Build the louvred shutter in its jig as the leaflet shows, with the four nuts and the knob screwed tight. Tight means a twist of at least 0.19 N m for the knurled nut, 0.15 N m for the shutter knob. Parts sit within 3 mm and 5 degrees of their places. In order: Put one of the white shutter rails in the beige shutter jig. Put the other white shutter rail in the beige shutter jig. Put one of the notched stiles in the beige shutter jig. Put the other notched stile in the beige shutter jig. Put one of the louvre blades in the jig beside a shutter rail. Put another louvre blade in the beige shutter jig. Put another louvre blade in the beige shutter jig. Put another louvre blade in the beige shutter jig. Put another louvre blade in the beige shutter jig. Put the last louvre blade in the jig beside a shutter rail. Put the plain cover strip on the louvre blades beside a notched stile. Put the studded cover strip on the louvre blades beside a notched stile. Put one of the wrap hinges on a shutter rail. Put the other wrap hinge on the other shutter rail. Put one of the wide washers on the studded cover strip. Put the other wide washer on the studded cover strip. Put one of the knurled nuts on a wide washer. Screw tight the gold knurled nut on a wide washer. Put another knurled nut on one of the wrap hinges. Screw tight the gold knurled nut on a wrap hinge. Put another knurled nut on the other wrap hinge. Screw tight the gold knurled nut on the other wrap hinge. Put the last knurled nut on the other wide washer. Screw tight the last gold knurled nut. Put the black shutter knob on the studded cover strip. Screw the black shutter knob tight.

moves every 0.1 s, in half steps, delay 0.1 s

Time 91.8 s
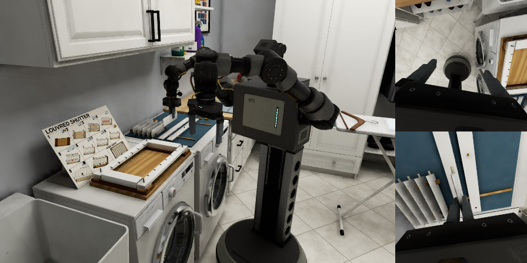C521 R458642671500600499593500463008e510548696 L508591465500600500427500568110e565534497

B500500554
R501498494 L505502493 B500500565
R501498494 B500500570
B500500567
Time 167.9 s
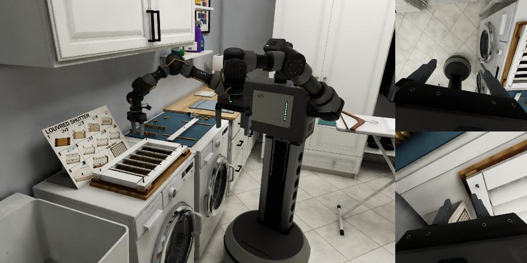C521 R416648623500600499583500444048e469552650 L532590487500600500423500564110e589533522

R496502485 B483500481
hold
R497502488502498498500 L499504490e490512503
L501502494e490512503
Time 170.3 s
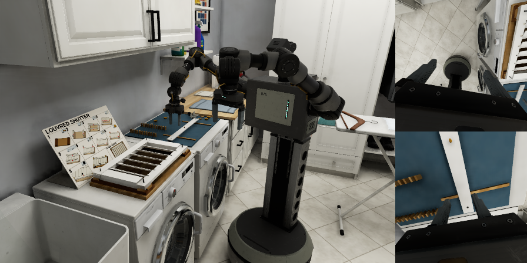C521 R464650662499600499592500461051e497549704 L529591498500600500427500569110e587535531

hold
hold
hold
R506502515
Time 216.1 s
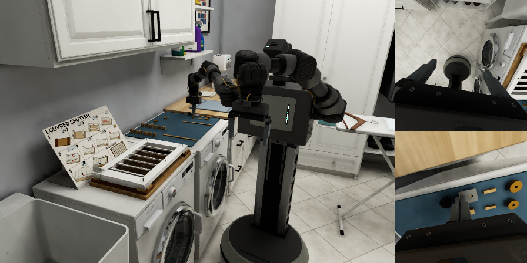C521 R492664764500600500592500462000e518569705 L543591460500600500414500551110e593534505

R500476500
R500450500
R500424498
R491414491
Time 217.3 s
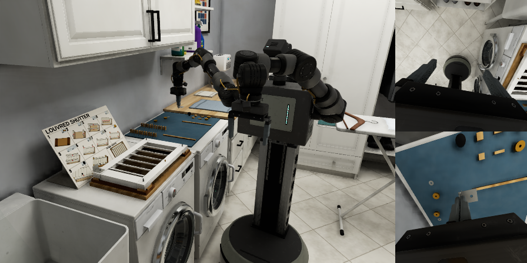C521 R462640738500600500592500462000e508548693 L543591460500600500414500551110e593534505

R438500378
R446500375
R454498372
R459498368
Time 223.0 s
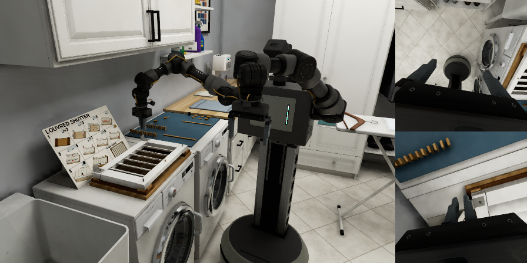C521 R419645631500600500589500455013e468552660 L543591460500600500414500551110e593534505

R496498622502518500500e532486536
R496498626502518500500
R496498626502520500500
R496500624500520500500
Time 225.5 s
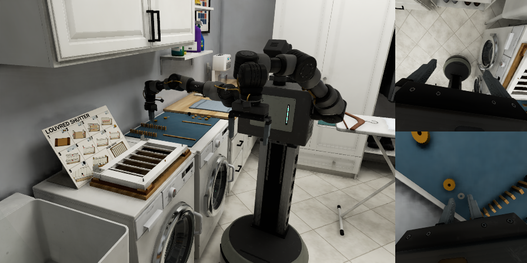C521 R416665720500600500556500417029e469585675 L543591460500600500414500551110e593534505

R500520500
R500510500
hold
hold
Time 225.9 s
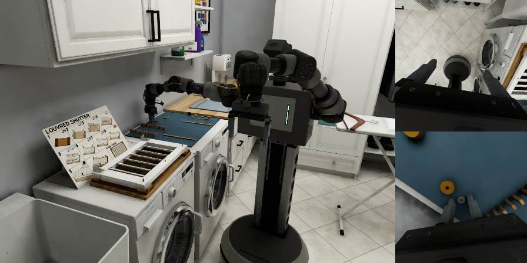C521 R416669720500600500556500417030e469587675 L543591460500600500414500551110e593534505

hold
hold
R500502500500500500480
hold
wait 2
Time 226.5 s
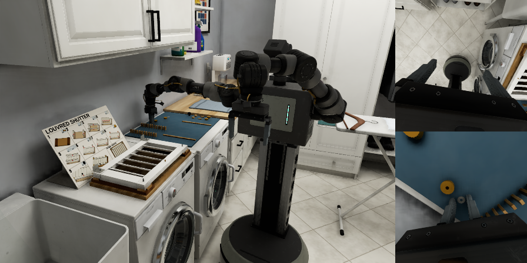C521 R416669720500600500556500417018e469587675 L543591460500600500414500551110e593534505

R500502500
hold
hold
hold
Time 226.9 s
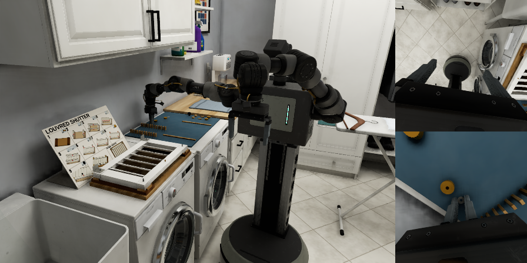C521 R416669720500600500556500417016e469587675 L543591460500600500414500551110e593534505

R502480500
R502458500
R502432502
R506418499
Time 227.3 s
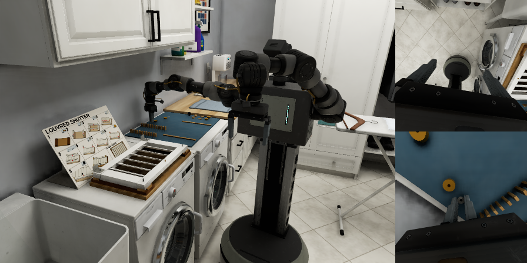C521 R416664721500600500556500417016e469585675 L543591461500600500414500551110e593534505

R521410492
R538416484
R555440476
R561468475e573418545
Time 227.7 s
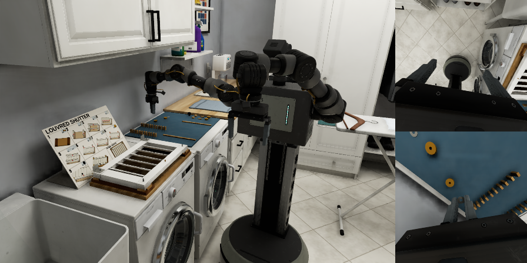C521 R420647719500600500556501417016e472571676 L543591460500600500414500551110e593534505

R542488483e551452530
R517498494
hold
R498504500
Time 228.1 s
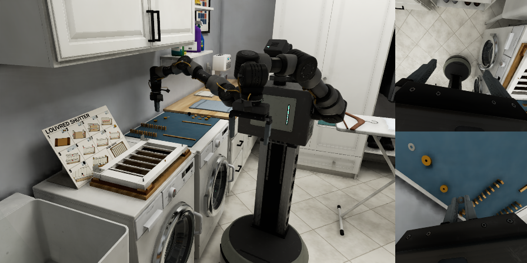C521 R427644716500600500556500417016e482559682 L544591460500600500414500551110e593534505

hold
B496500500
B484500500
B468500500
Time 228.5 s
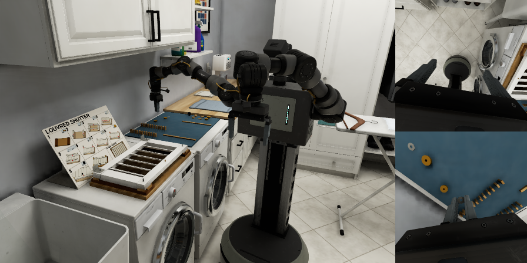C521 R428645716500600500556500417016e482560682 L544591461500600500414500551110e593534505

B454500500
B448500499
B448500499
B456500500
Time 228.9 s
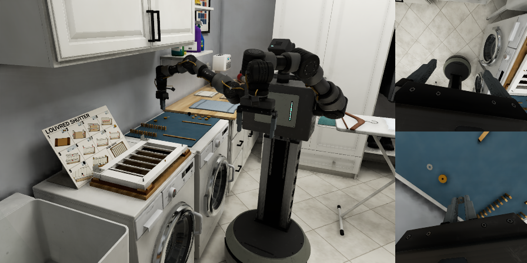C521 R437645733500600500556500417016e490560696 L554590478500600500414500551110e602534520

B470500500
R495500491502500500500
hold
hold
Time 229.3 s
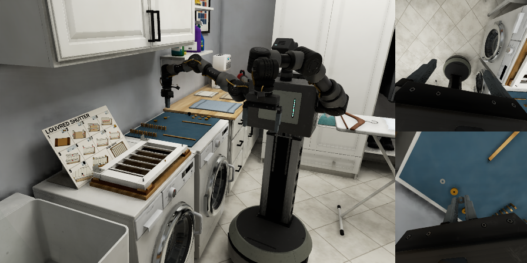C521 R443645742500600500556500417016e498560708 L559590487500600499414500551110e608534531

R500498498
hold
hold
hold
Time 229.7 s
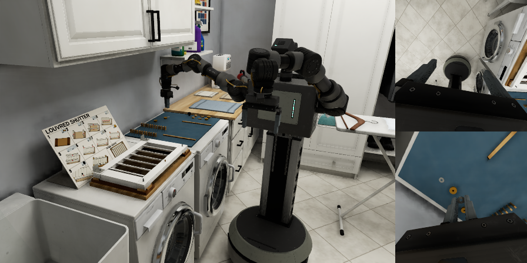C521 R443645742500600500556500417016e498559708 L559591486500600500414500551110e608534531

hold
hold
hold
R502500498
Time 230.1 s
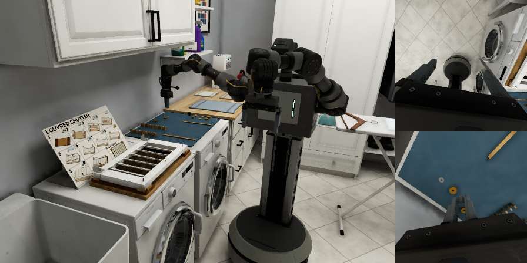C521 R442645741500600500556500417016e498559708 L559591486500600500414500551110e608534531

R505500478500496500500
R509498455500490500500
R514498429500486500500
R518498413500482500500
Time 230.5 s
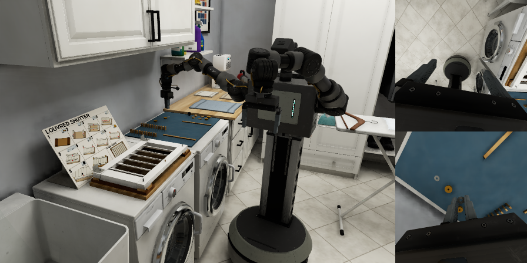C521 R443645736500600500560501420016e500557709 L558591486500600500414500551110e608534531

R520498396498480500500
R521498384498476500500
R523498374498474500500
R523500368498474500500
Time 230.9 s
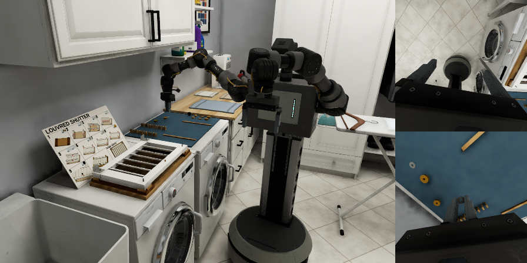C521 R447645714499600500571501430016e506551711 L559591486500600500414500551110e608534531

R525500368498474500500
R525500370500474498500
R525500368500472498500
R523500368498472498500
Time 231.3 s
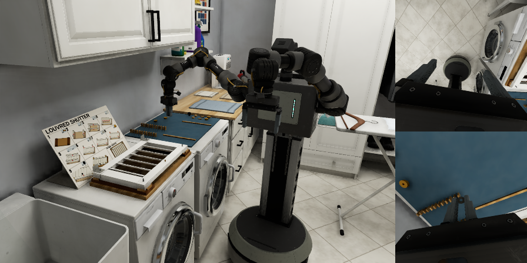C521 R452645687499600501583501444016e506549709 L559591486500600500414500551110e608534531

R525500370498474500500
R525500368498474500500
R525500370500474500500
R525500370498474498500e438522445
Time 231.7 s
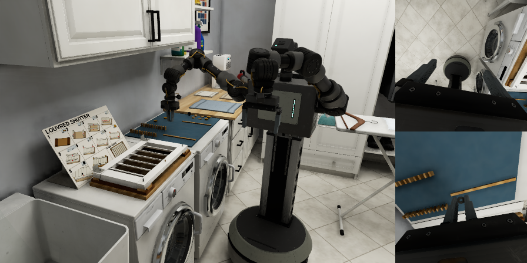C521 R457645661499600500592501461016e498551703 L559591486500600500414500551110e608534531

R525502368498474500500e440510431
R525502370498474500500e440510423
R528500376500474500500e441518419
R528498382498476500500e451506416
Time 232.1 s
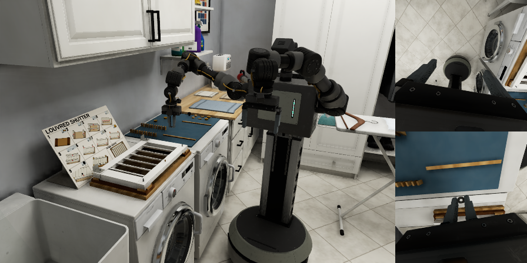C521 R462645634499600500598501479016e485554689 L559591486500600500414500551110e608534531

R529498385498478500500e465478401
R538498380498476500500
R546498378498476500500
R549500385498480500500
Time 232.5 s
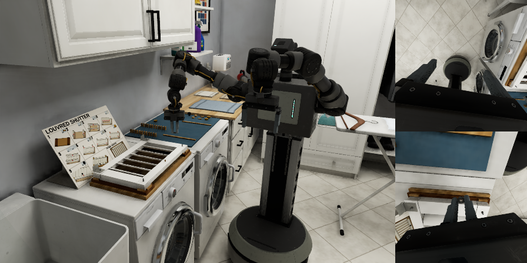C521 R469645611499600501600501495016e477550669 L558591486500600500414500551110e608534531

R550504401498482500500
R543510420498482498500e496490415
R533516443498484498500e495504439
R520520462498490500500
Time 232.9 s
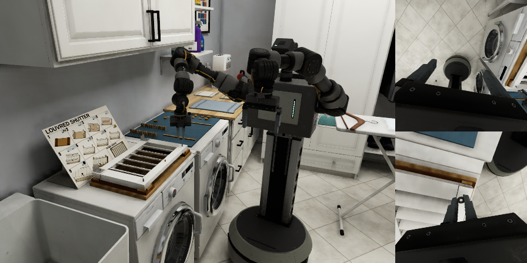C521 R478647592500600501600500508016e476544646 L559591486500600500414500551110e608534531

R510516479498494502500
R505506491
hold
hold
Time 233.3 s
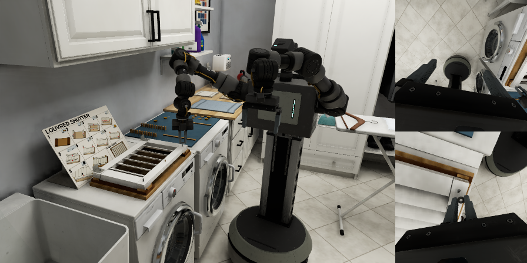C521 R480650588500600500599500512016e475545640 L559591486500600500414500551110e608535531

hold
hold
R495502511
R492506521
R494512521
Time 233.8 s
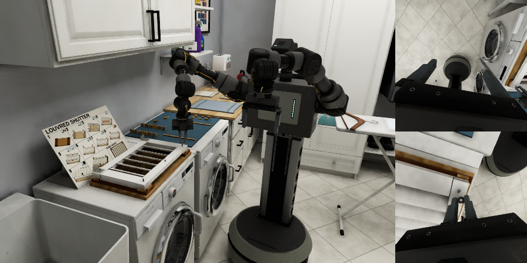C521 R480650589499600500599501512016e475546640 L559591486500600500414500551110e608535531

R496514514
R499514506
R500510502
R500510500
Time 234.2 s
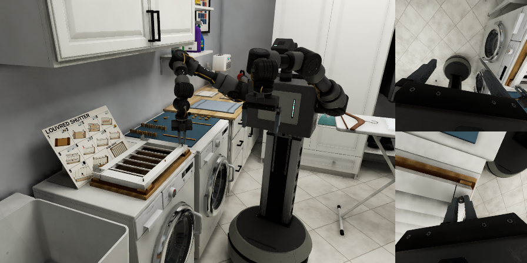C521 R479652592499600500599501512016e474548643 L559591486500600500414500551110e608535531

R500510500
R500514502
R500516500
hold
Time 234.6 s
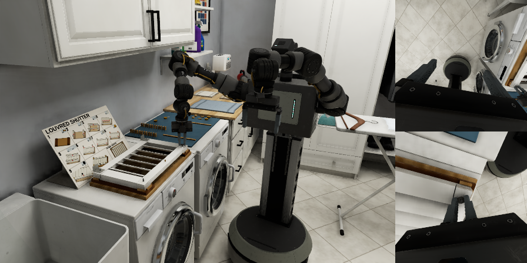C521 R479654592499600500599501512016e473549642 L559591486500600500414500551110e608535531

R500504500
hold
hold
R500500500500500500515
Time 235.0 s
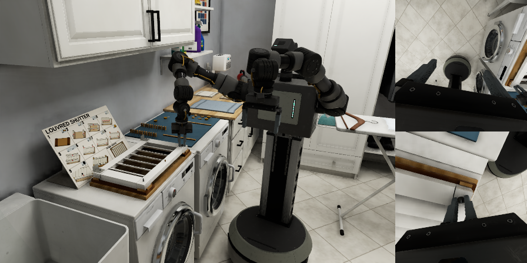C521 R479656592499600500599501512016e473550642 L559591486500600500414500551110e608535531

R500500500500500500508
hold
hold
hold
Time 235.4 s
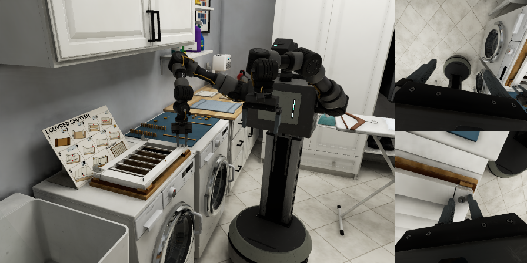C521 R479656592499600500599501512031e473550642 L559591486500600500414500551110e608535531

hold
hold
hold
R500492500
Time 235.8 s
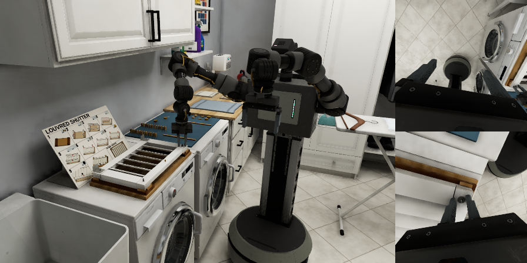C521 R479656592499600500599501512024e473550642 L559591486500600500414500551110e608535531

R500480500
R497468506
R494462515500504500500
R484462532500508500500
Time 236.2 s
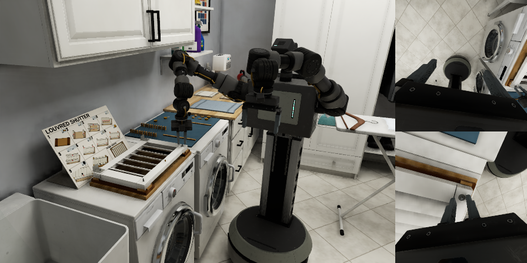C521 R478651593499600500599501512024e474548643 L559591486500600500414500551110e608535531

R472468553500514500500
R459478574500516500500
R453486593500518500500
R453492607502518500505e511538614
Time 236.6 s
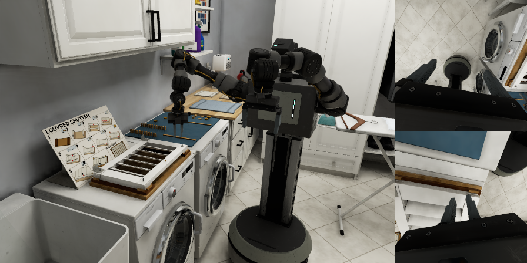C521 R472645605500600499600501502024e475548658 L559591486500600500414500551110e608535531

R458498618502520500500e526522610
R464500621502522500500e543494598
R470500623502524500500e552486591
R473498630502524500500e560482587
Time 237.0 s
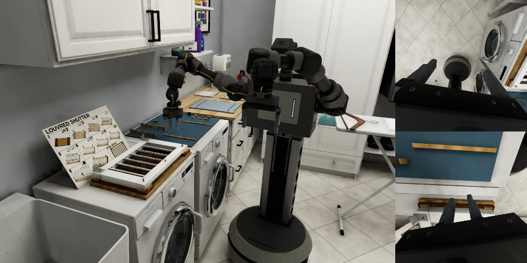C521 R464645628500600499599500487029e480553680 L559591486500600500414500551110e608534531

R475498630502524500500e562476574
R475500634502524502500
R477500632502524502500
R479498632502524500500
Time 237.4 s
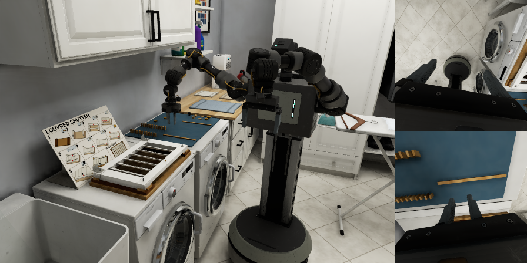C521 R459645655500600499596500471029e493549696 L559591486500600500414500551110e608534531

R479498630502524500500
R479498628502524500500
R479498630502524500500
R479498628500524500500
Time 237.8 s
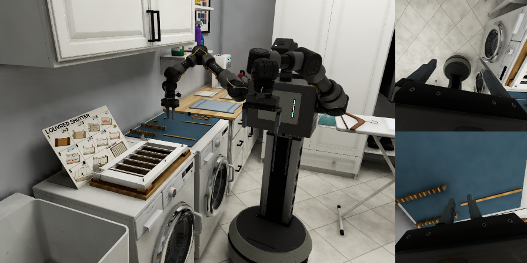C521 R455645681500600500589500455029e503546705 L559591486500600500414500551110e608534531

R479500630500524500500
R479500630502524500500
R479500628502522500500
R477500626502522500500
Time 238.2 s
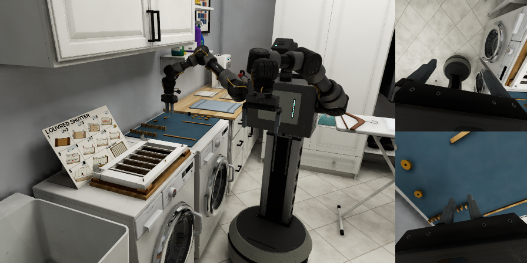C521 R451645708501600500580499440029e507546709 L559591486500600500414500551110e608534531

R477500628502524502500
R479500630502524500500
R479502630502522500500
R479510626502522500500
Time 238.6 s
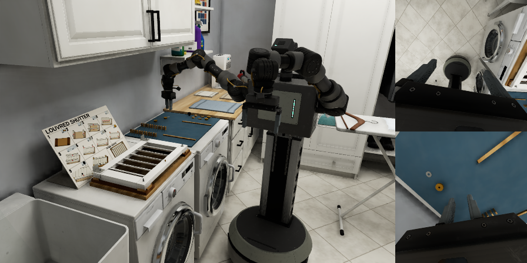C521 R447645734500600499570499428029e504552709 L559591486500600500414500551110e608534531

R481524617502524500500
R483538595502522500500
R486552565502516500500
R490556535
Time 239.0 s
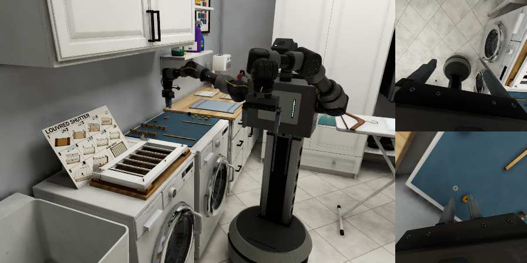C521 R443650757500600500558499418029e493570707 L559591486500600500414500551110e608534531

R494552513
R498538502
hold
hold
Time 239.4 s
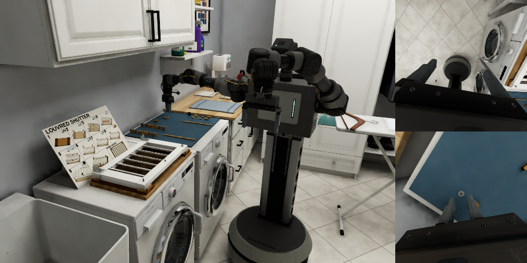C521 R442659760500600500556500417029e490582707 L559591486500600500414500551110e608534531

R500500500
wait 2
R500516500
R500530498
R500538498
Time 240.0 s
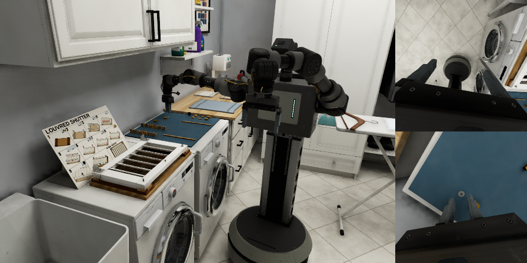C521 R442661760500600500556500417029e490582707 L559591486500600500414500551110e608534531

R500536500
R500530500500502502500
R500522500
R500510500500500500500
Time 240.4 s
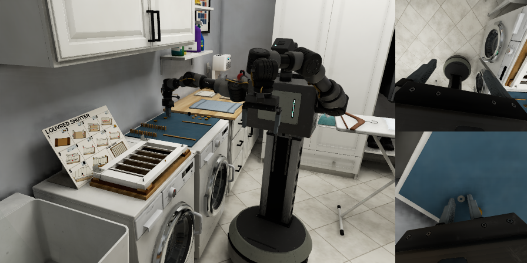C521 R442668759500600500556500417029e491586708 L559591486500600500414500551110e608534531

hold
R500502500
hold
R500502500500500500481
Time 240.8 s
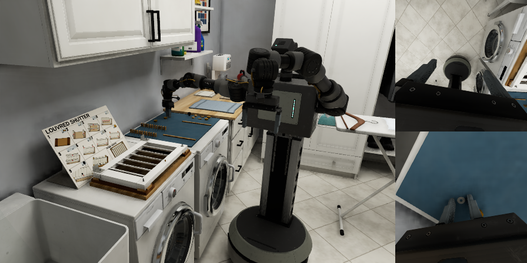C521 R442669759500600500556500417029e490588708 L559591486500600500414500551110e608534531

hold
hold
hold
hold
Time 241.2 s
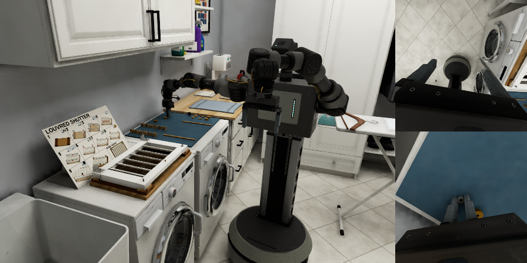C521 R442669759500600500556500417016e490588708 L559591486500600500414500551110e608534531

hold
R500502500500500500493
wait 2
R500480500
R500458502
R502432502
R506418499
